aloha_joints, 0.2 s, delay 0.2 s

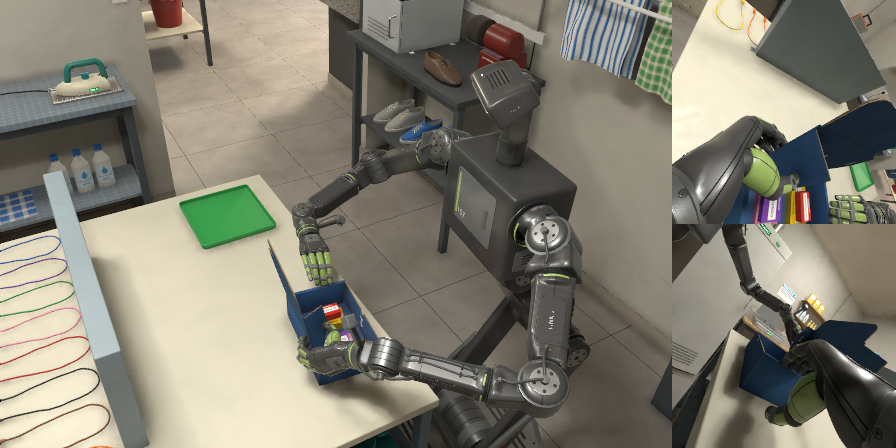R joints 25 53 -40 90 141 -59 -95, 422 -158 57, 9 69 -72, 9 71 69, 67, tips 15 6 124, 21 87 125, 4 89 126, -12 88 122, -28 90 109. L joints 54 52 -62 97 95 -34 71, 537 98 149, -7 -96 -27, -90 -6 44, 40, tips 15 -19 124, 21 -72 125, 4 -76 125, -13 -80 121, -27 -81 109. Torso joints 458. Base. Camera 835 1027 1180, -28 -75 -60, -94 35 0
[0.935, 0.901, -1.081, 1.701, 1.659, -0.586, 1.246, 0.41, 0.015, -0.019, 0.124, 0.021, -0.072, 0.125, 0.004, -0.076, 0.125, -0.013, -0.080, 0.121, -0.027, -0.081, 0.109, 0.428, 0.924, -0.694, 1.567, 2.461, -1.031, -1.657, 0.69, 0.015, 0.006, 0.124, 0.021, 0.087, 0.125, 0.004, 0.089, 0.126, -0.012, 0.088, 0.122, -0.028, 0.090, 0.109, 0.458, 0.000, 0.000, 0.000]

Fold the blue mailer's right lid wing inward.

[0.905, 0.890, -0.982, 1.557, 1.914, -0.763, 0.899, 0.54, 0.015, -0.012, 0.124, 0.021, -0.081, 0.125, 0.004, -0.081, 0.125, -0.013, -0.081, 0.121, -0.027, -0.084, 0.109, 0.436, 0.924, -0.719, 1.560, 2.425, -1.017, -1.638, 0.54, 0.015, 0.006, 0.124, 0.020, 0.081, 0.126, 0.004, 0.068, 0.123, -0.012, 0.088, 0.122, -0.027, 0.089, 0.108, 0.457, 0.000, 0.000, 0.000]
